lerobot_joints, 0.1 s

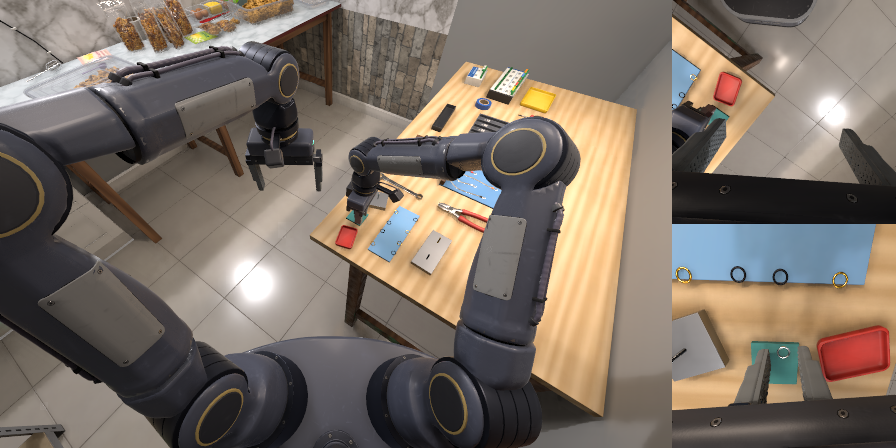R joints -5 52 20 86 -42 59 -17, 515 -63 30, 0 0 -100, -89 46 0, 26. L joints -26 20 -1 89 -18 80 30, 433 106 248, 0 0 -100, 0 100 0, 110. Torso joints 457. Camera 45 1 660, 57 1 -82, 2 -100 0
{"right_j1.pos": -4.9, "right_j2.pos": 51.5, "right_j3.pos": 20.3, "right_j4.pos": 85.9, "right_j5.pos": -41.7, "right_j6.pos": 59.5, "right_j7.pos": -17.3, "right_grip.pos": 24, "left_j1.pos": -26.5, "left_j2.pos": 20.3, "left_j3.pos": -0.7, "left_j4.pos": 88.8, "left_j5.pos": -18.0, "left_j6.pos": 80.4, "left_j7.pos": 30.4, "left_grip.pos": 100, "t1.pos": 457.3}

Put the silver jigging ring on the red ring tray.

{"right_j1.pos": -4.8, "right_j2.pos": 52.7, "right_j3.pos": 19.7, "right_j4.pos": 86.1, "right_j5.pos": -42.4, "right_j6.pos": 58.0, "right_j7.pos": -16.9, "right_grip.pos": 24, "left_j1.pos": -26.5, "left_j2.pos": 20.3, "left_j3.pos": -0.7, "left_j4.pos": 88.8, "left_j5.pos": -18.0, "left_j6.pos": 80.4, "left_j7.pos": 30.4, "left_grip.pos": 100, "t1.pos": 457.3}
